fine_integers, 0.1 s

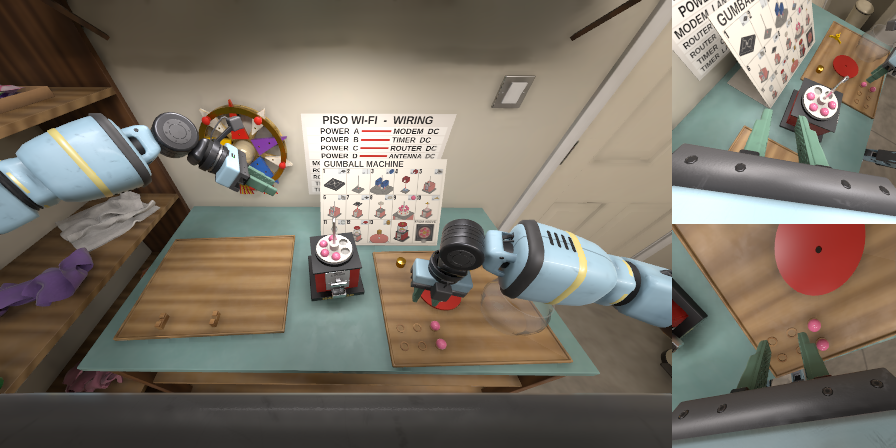R 389 -220 112, 2 3 -100, -22 -98 -3, 35. L 589 165 305, 24 -67 -70, -94 -34 0, 30. Base. Head 0 44. Camera 121 0 627, 72 0 -70, 0 -100 0
38940,-21980,11183,-30896,3413,-271,3530,58932,16536,30485,20849,-14671,8741,3004,0,0,0,-2,7698

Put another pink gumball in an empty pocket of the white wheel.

37374,-25254,9870,-30820,4833,500,3530,58908,16532,30490,20847,-14674,8743,3004,-15,3,0,-6,7694
